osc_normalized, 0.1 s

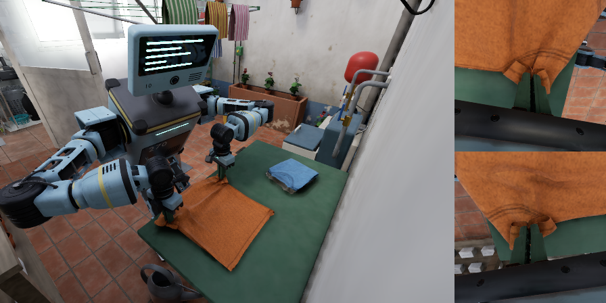R 442 -216 823, 0 1 -100, 97 22 0, 4. L 410 75 826, 0 -1 -100, -100 7 0, 3. Base. Camera 897 -425 1409, -56 62 -55, 73 69 3

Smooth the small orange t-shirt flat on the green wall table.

[0.000, 0.000, -0.013, 0.000, 0.000, 0.000, 0.96, 0.006, 0.003, -0.013, 0.000, 0.000, 0.000, 1.00, 0.000, 0.000, 0.000]
